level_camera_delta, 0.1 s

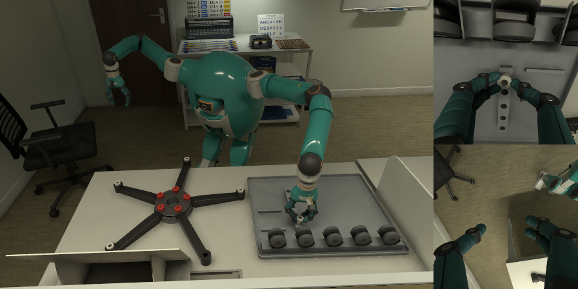R -537 680 1415, 0 100 0, 99 0 -14, 67, tips 0 -43 145, 12 41 147, -12 42 147. L 269 808 715, -1 100 -1, -100 -1 -2, 15, tips 0 17 145, 12 -17 147, -12 -15 146. Base. Camera 872, -2 56 83, 100 3 0

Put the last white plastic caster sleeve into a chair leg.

R500500500500500500501t500500500i500500500m500500500 L499476500500503499485t500486495i500513495m500508497 B500500500
